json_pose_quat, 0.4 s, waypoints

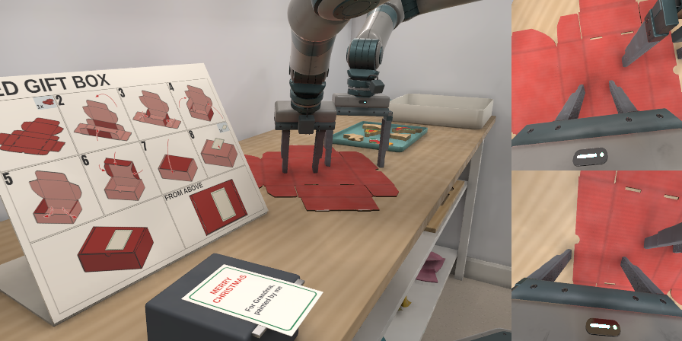R 516 -45 14, 3 1 -100, 90 43 3, 121. L 621 66 18, 16 -34 -92, -90 -43 0, 60. Base. Camera 298 1039 315, 39 -87 -29, -91 -41 0
{"right": {"position": [0.516, -0.045, 0.014], "rotation": [0.009, 0.535, 0.845, 0.012], "gripper": 0.121}, "left": {"position": [0.621, 0.066, 0.018], "rotation": [0.104, 0.829, -0.525, 0.164], "gripper": 0.060}, "base": [0.000, 0.000, 0.000]}

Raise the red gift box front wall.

{"right": {"position": [0.527, -0.040, 0.012], "rotation": [0.010, 0.535, 0.844, 0.014]}, "left": {"position": [0.620, 0.065, 0.005], "rotation": [0.103, 0.829, -0.525, 0.162]}}
